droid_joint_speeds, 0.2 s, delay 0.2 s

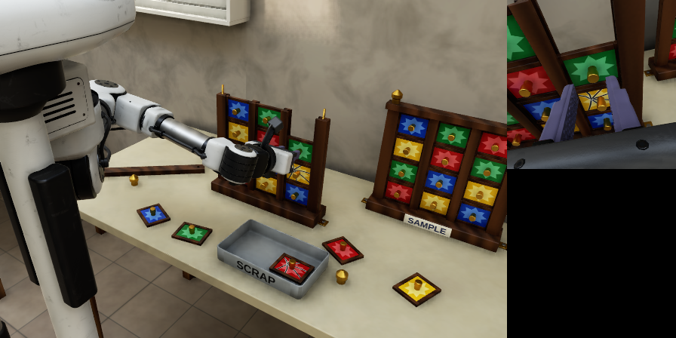R joints -46 86 106 137 -3 -90 82, 749 -120 217, 96 0 -29, 0 -100 0, 31. Torso joints 651. Base. Camera -96 -553 697, 74 46 -49, 54 -84 2

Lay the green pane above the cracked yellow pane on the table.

[0.06, -0.04, 0.03, -0.32, 0.04, 0.25, -0.01, 0.72, 0.000, 0.000, 0.000, 0.00]
